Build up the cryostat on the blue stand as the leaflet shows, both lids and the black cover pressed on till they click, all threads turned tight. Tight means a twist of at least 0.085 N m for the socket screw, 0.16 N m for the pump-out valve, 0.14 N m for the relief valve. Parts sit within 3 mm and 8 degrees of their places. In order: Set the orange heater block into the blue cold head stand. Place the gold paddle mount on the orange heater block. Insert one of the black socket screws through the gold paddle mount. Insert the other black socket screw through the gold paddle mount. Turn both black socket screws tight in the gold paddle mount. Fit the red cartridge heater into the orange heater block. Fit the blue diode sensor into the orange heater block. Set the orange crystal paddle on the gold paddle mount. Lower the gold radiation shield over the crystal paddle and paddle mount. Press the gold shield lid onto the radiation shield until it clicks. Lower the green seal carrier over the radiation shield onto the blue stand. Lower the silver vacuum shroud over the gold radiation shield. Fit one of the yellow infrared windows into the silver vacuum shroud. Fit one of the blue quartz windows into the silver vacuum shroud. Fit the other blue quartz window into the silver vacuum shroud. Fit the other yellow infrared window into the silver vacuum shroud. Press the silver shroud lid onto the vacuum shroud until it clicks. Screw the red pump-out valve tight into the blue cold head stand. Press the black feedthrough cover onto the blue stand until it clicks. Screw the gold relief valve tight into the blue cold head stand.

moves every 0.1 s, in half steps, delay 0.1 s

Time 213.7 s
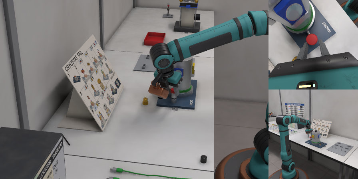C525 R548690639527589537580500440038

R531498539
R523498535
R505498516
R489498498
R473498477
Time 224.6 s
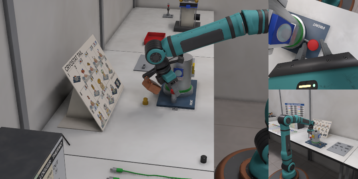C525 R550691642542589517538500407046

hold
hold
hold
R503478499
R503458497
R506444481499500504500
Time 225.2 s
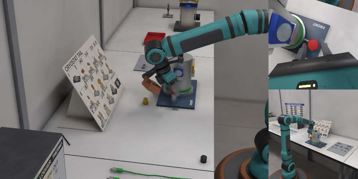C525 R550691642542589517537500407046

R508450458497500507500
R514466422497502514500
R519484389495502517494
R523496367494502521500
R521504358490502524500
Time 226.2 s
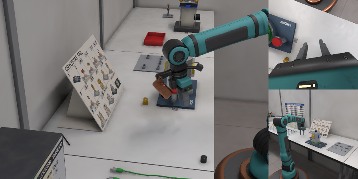C525 R556684601520598509536502407040

R521510354487502529500
R520508354487502529500
R520508354488502527500
R520504354486502527500
R519504354487502525500
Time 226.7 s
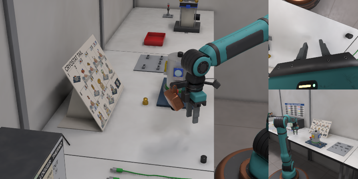C525 R560686571500600502534502406040

R521500354489502526500
R519500358489502526500
R516506376490500522500
R515516402492500518500
R510532436
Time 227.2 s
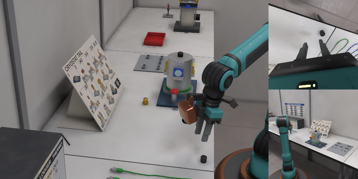C525 R563687541482598495533501406040

R506542466
R502534488
R503518499497500501500
hold
hold
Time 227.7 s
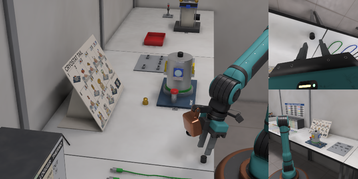C525 R564694533477597493533501406040

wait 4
R501496503
hold
hold
R501516504
R501536504
R501552504
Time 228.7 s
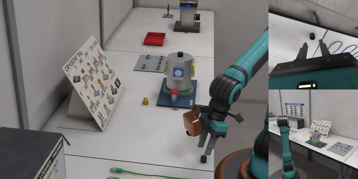C525 R565694533477597492533500406040

R501550503
R501534503
hold
hold
hold
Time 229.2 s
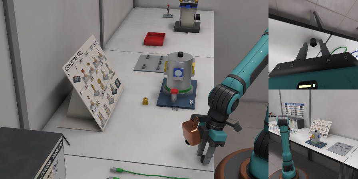C525 R564703533477597492533500406040

R502498501498500499460
hold
hold
hold
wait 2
R502482505
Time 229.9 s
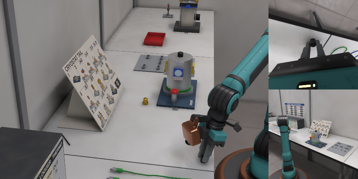C525 R564703533477597492533500406021

R504464512
R510452539
R516450569499502502500
R522456603499504504500
R527462624499506504500
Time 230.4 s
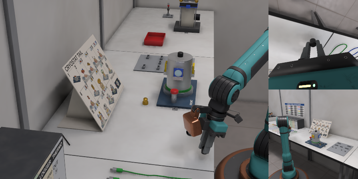C525 R566696540477597491532499405021

R529470634499506504500
R529474636497506503500
R528476637496506505500
R529476637496508505500
R529476638498508508500
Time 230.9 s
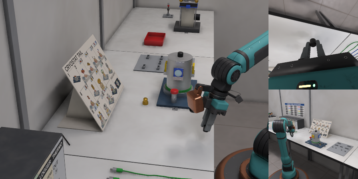C525 R571690568474596490528497404021

R529476636498510508500
R529476637498510508500
R528474636498510508500
R527476632498510508500
R526478625498512508500
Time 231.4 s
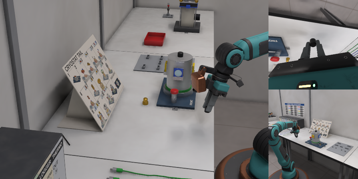C525 R577685596468594488522495403021

R523480618498512508500
R520480610498510508500
R519482605499510506500
R517482602499510506500
R516484602499510506500
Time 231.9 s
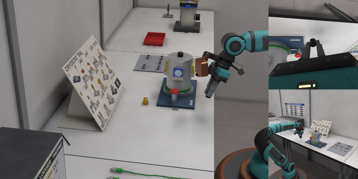C525 R582681620463592488515494401021

R515484601501510506500
R515486601501512506500
R514486602500512504500
R511488604500512504500
R510488607500512504500
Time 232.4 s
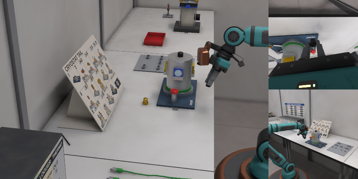C525 R585678641458590490508493401021

R510490611500512504500
R507492621498514502500
R502496632498516500500
R493500642500516496500
R482506644500518492500
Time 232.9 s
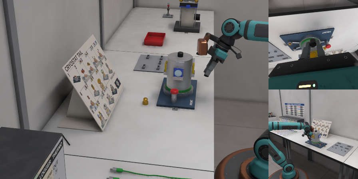C525 R587677665455589493499491400021

R463512639504518484500
R446520629505520476500
R432530606508518469500
R426542582509516467500
R443548552507510475500
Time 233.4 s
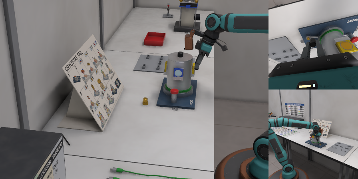C525 R578681691468595500485495401021

R464552528504506485500
R486538511
hold
R500504500502500500500
hold
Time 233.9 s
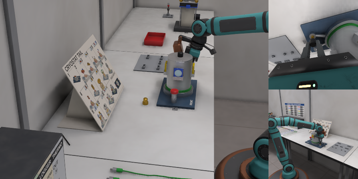C525 R571689696477597503481499402021

hold
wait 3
R504498497
hold
hold
hold
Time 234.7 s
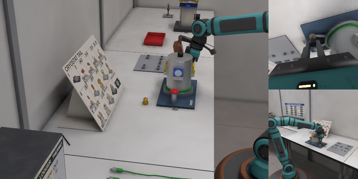C525 R571689696477597504481499402021

R502508500
R502518500
R502524500
R502522500
R502518500
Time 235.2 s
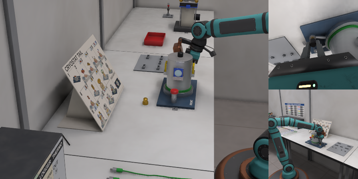C525 R571692696477597504481499402021

R502516500
R502512500
hold
hold
R502504500
R502508500
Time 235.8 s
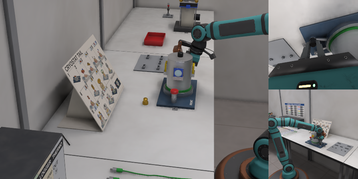C525 R571695696477597504481499402021

R502514500
R502518500
R502520500
R502522500
R502524500
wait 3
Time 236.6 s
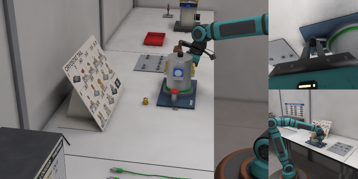C525 R571695696476597504481500402021

R502516500
R502508500
R502500500
R502494500
R502492500
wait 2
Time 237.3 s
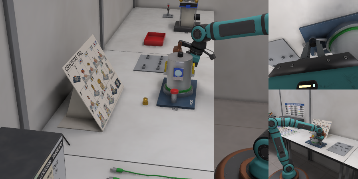C525 R571695696477597504481500402021

R502496500
R502498500500500500511
hold
hold
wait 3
R502476500
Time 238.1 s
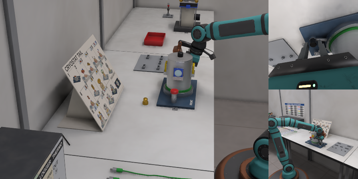C525 R571695696477597504481500402032

R502452502498502500500
R503422518491508496500
R504404534484516489500
R499392545474528481500
R493384543469538474506
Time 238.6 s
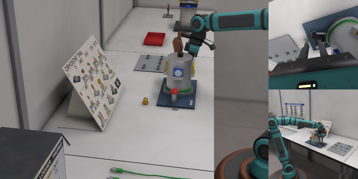C525 R571683699481598500476495403032

R480378518468546467500
R466376488468550462500
R451382456470552461500
R436396432474552460500
R426416412477550460500
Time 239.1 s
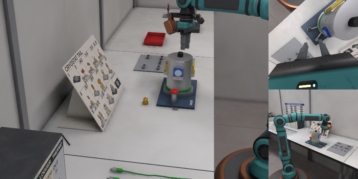C525 R565658699501598481442484420038

R418436399479546463500
R412458390479544465500
R408478387480540468500
R407500386481538472500
R408522388485534477500
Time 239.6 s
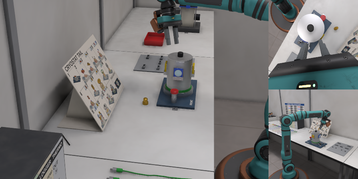C525 R547648679516592464417493445038

R412544392487530480500
R415562397490526485500
R423580405494522490500
R432594409498516495500
R441604414502512501500
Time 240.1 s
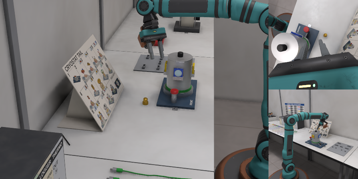C525 R529659658520587454407501462038

R448610419505508504500
R455614427507506505500
R463614437507504505500
R477602458
R489580477
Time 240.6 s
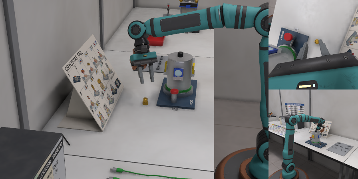C525 R519682643517588456406501467038

R499546491
R501522496501502503500
hold
hold
hold
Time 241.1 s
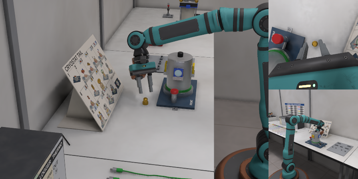C525 R518691641515589457405500467038

R501510498
R499524497
R499536497
R501538498
R503538499
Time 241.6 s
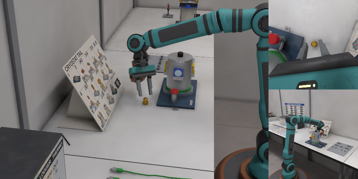C525 R517695641515589457405500468038

R503534499
R503522499
hold
hold
hold
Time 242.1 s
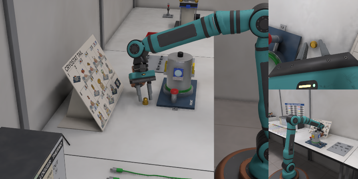C525 R518701641515589457405500468038

R503498499500498500462
hold
hold
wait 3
R502478501
R502458507
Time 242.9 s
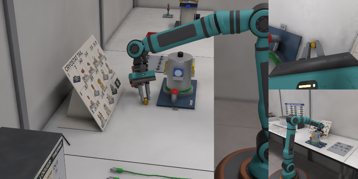C525 R518701641515589457406500467019

R504448531
R507454560
R512466593499498497500
R516474616
R527478628499496496500
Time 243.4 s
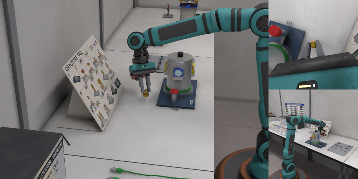C525 R518693649515589457406500467019

R538480631
R553482625
R567482620
R581480611502500501500
R593476600
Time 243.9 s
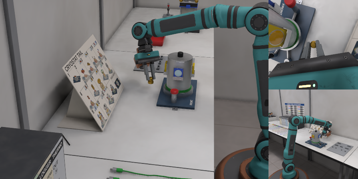C525 R526689676518588456406502465019

R602468587502502501500
R607464575502502501500
R598470559502502501500
R580484543
R553506525
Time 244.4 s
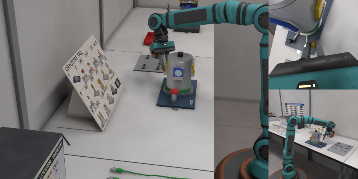C525 R546684695516589457406501467019

R530524512500500500500
R513524505
R506514500
hold
hold
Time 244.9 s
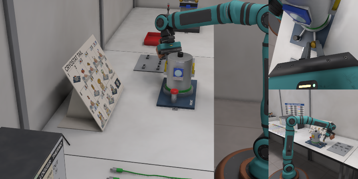C525 R553687698516589457406501467019

hold
R503506497
R503514497502500501500
R503520497
R503518497
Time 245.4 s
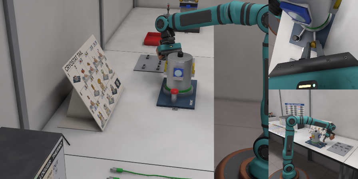C525 R553689698516589457406501467019

R503516499
R503514499500502500500
R501510498500516500500
R501504498500532500500
R501500498500546500500
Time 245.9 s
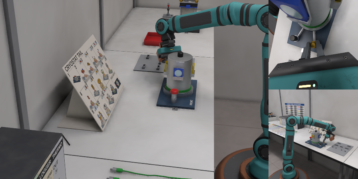C525 R553692698514589457404501471019

R501500498500550500500
R500500498500552500500
R500500498500550500500
R502500498500536500500
hold
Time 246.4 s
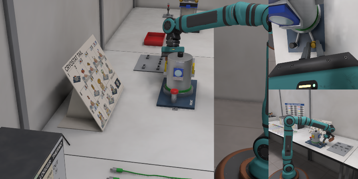C525 R552692698497589454400500506019

hold
hold
hold
R500500480500500500510
R498498468500500500503
R503498473
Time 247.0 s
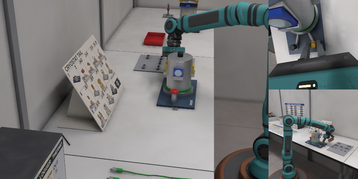C525 R552692697495589455401500511027

R510496499
R513496527
R513498543
R509498545
R504498538
